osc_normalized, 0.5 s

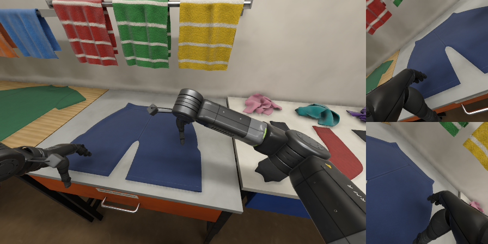R 561 4 263, 0 0 -100, 100 0 0, 96, tips 15 -12 123, 21 106 124, 4 106 125, -13 107 122, -28 104 102. L 416 372 225, 0 0 -100, -100 0 0, 96, tips 15 12 123, 21 -106 124, 4 -106 125, -13 -107 122, -28 -104 102. Base. Head 0 32. Camera 159 2 654, 76 0 -65, 0 -100 0

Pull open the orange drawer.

[0.000, -0.010, -0.001, 0.002, 0.003, 0.000, -1.00, 0.000, 0.000, 0.000, 0.000, 0.000, 0.000, 0.000, 0.000, 0.000, 0.000, 0.000, 0.000, 0.000, 0.000, 0.000, 0.000, -0.009, 0.004, 0.002, 0.003, 0.000, -1.00, 0.000, 0.000, 0.000, 0.000, 0.000, 0.000, 0.000, 0.000, 0.000, 0.000, 0.000, 0.000, 0.000, 0.000, 0.000, -0.153, 0.255, -0.034, 0.000, 0.000]
